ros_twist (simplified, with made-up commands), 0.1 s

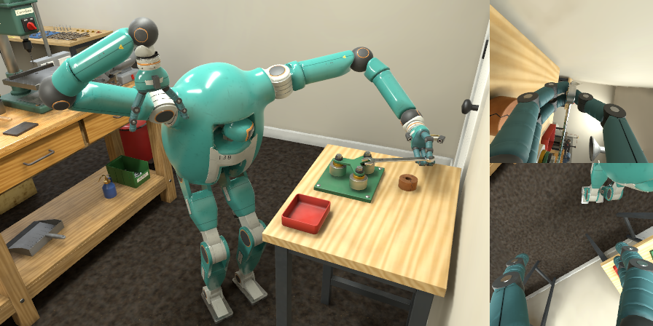R 281 -300 1161, 0 0 -100, 0 100 0, 126, tips 0 -75 146, 12 74 147, -12 74 147. L 630 419 965, 80 -59 -11, 12 -2 99, 0, tips 0 5 142, 12 -10 147, -12 -12 148. Base. Camera 1282 -578 1591, -76 41 -50, 50 86 -5

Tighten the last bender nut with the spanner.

right_twist: {linear: {x: 0.000, y: 0.000, z: 0.000}, angular: {x: 0.00, y: 0.00, z: 0.00}}
right_gripper: {position: 0.126}
right_thumb: {thumb_x: 0.000, thumb_y: 0.000, thumb_z: 0.000}
right_index: {index_x: 0.000, index_y: 0.000, index_z: 0.000}
right_middle: {middle_x: 0.000, middle_y: 0.000, middle_z: 0.000}
left_twist: {linear: {x: -0.191, y: -0.023, z: -0.018}, angular: {x: -0.06, y: 0.01, z: 0.28}}
left_gripper: {position: 0.000}
left_thumb: {thumb_x: 0.000, thumb_y: 0.000, thumb_z: 0.000}
left_index: {index_x: 0.000, index_y: 0.000, index_z: 0.000}
left_middle: {middle_x: 0.000, middle_y: 0.000, middle_z: 0.000}
cmd_vel: {linear: {x: 0.000, y: 0.000}, angular: {z: 0.00}}
